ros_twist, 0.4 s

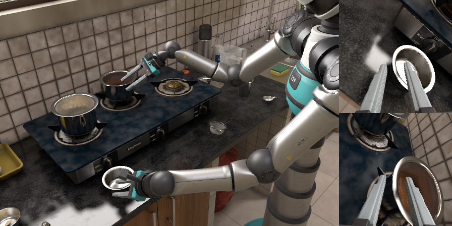R 630 -293 216, 81 16 -57, 50 -70 52, 35. L 610 119 55, 68 -46 -57, -15 -85 51, 31. Camera 405 828 804, 4 -84 -54, -100 -4 -2

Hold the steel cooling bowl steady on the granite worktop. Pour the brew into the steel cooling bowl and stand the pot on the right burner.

right_twist: {linear: {x: 0.041, y: 0.007, z: -0.029}, angular: {x: 0.01, y: 0.00, z: 0.00}}
right_gripper: {position: 0.035}
left_twist: {linear: {x: 0.037, y: -0.024, z: -0.030}, angular: {x: 0.00, y: 0.01, z: 0.00}}
left_gripper: {position: 0.031}
